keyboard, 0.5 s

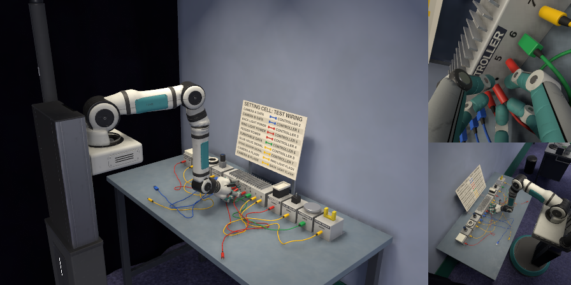R 97 885 1754, 62 44 66, -60 80 4, 28, tips 0 -23 147, 23 -7 147, 7 19 142, -10 19 142, -22 -7 147. Base. Camera 1748, 0 34 94, 100 0 0

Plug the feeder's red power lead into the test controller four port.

> a11 r22 s8 k5 q3 l4 middle 5 0 4 ring -2 1 4
